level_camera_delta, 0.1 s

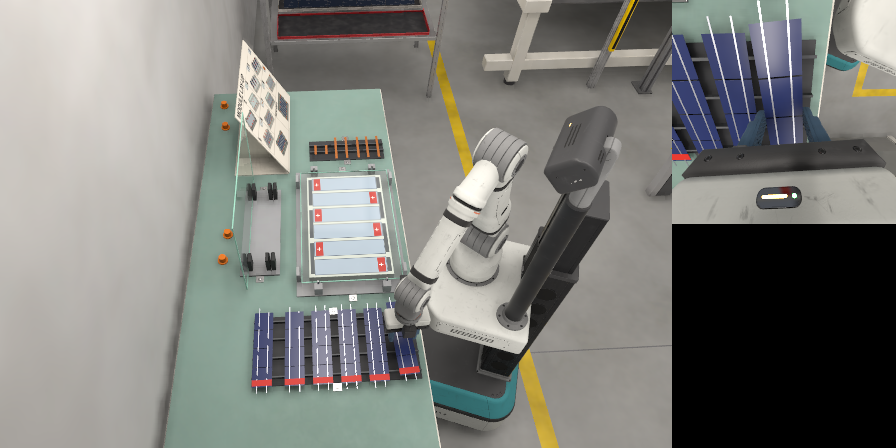R 179 1282 608, -1 100 0, 99 1 12, 51. Base. Camera 1322, 0 79 61, 100 0 0

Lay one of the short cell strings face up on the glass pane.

R492477515500482500496 B500500500
